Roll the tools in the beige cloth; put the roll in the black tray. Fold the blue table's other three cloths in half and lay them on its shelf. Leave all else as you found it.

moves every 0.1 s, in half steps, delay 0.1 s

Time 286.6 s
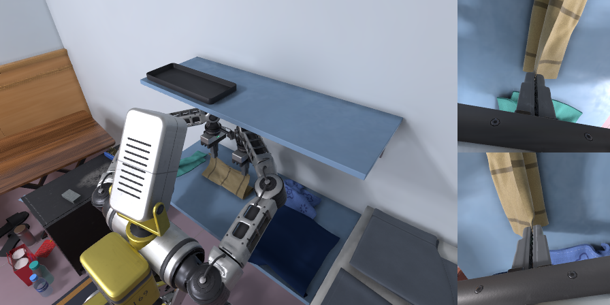C539 R510696460499600499565502576002e525648390 L478696490498600498435497424002e408651476

R519518521504500496500 L517516519506500495500
R517518519504500496500 L517518519506500495500
R516516518504500496500 L514518519504500496500
R515516516504500496500 L515518516504500496500
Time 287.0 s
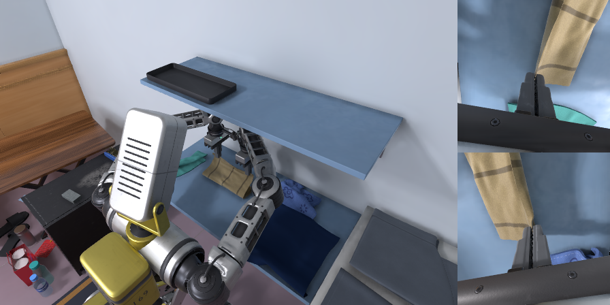C539 R514700465502600502565497576002e523650392 L482700494502600502435502424002e411653476

R513516515506500498500 L513516515504500496500
R512516513504500496500 L512516513504500496500
R512518513504500496500 L512518513504500496500
R510518515506500495500 L512518513504500496500
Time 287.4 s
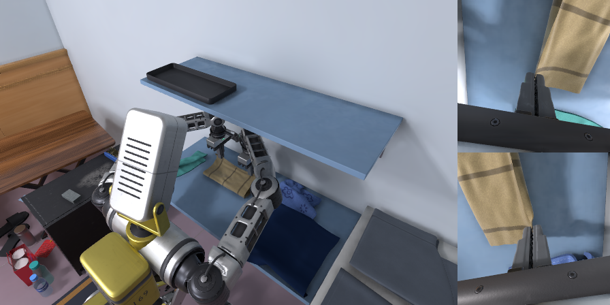C539 R517704468505600505565493576002e522653393 L485704497505600505435507424002e412655476

R512518513506500495500 L511518512506500495500
R511518512504500496500 L511518512506500495500
R509516510504500496500 L509516510504500496500
R508514509 L508514509503500497500
